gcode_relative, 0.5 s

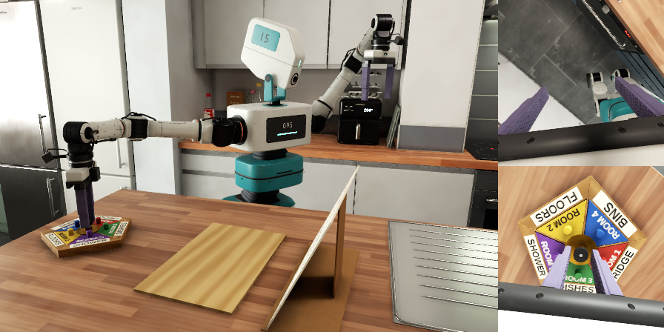R 144 -762 53, 0 0 -100, -86 51 0, 38. L 363 250 376, 0 0 -100, 0 -100 0, 128. Base. Camera 1263 -991 488, -78 57 -25, 59 81 0

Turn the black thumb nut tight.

T1 G91 G1 X0.3 Y0.0 Z-1.0 A0.0 B0.0 C-11.5 S0.2
